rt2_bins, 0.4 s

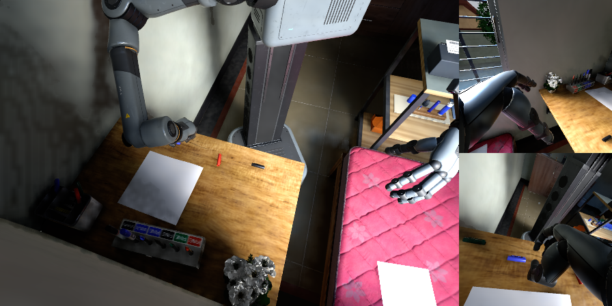R 182 -435 50, -12 -22 -97, -65 76 -9, 9, tips 18 28 107, 26 65 109, 6 44 75, -13 41 66. L 523 45 265, -21 -60 -77, -83 52 -18, 96, tips 17 13 122, 29 -106 123, 6 -107 125, -18 -107 121. Base. Camera 686 -356 754, -50 10 -86, 21 98 -1

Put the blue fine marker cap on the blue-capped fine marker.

0 126 128 122 127 133 133 230 128 128 128 128 128 128 128 128 128 128 128 128 128 128 128 128 128 128 0 128 128 128 128 128 128 128 128 128 128 128 128 128 128 128
